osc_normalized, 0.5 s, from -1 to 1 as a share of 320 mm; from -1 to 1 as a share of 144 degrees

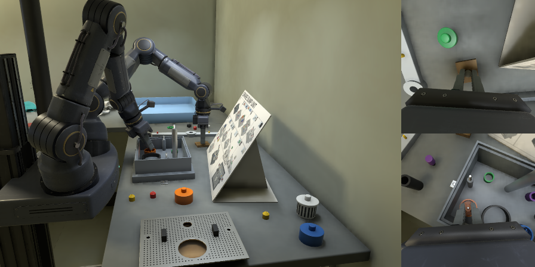R 294 110 55, 39 23 -89, 51 -86 0, 13. L 530 237 25, 0 -1 -100, -17 -98 1, 16. Base. Camera 309 -995 451, 16 94 -30, 99 -17 1

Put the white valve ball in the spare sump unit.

[0.002, -0.001, 0.001, 0.000, 0.000, 0.000, 0.49, 0.000, 0.000, 0.000, 0.000, 0.000, 0.000, 1.00, 0.000, 0.000, 0.000]
